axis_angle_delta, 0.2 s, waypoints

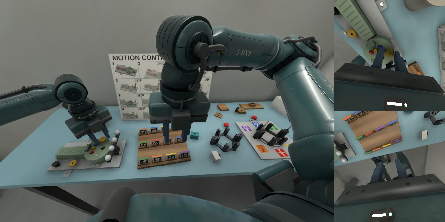R 274 -107 177, 0 0 -100, -28 -96 0, 33. L 434 118 64, 1 0 -100, 52 -85 1, 28. Base. Head -19 40. Camera 110 -27 416, 72 -25 -64, -32 -95 0

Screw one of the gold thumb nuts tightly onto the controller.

right position: 0.0 0.0 0.0; rotation: -0.36 -0.59 -0.72 0.8
left position: 0.0 -0.1 0.0; rotation: -0.03 -0.20 -0.98 0.4; gripper: 1.2
base: 0.0 0.0 0.0
head: 0.5 0.0
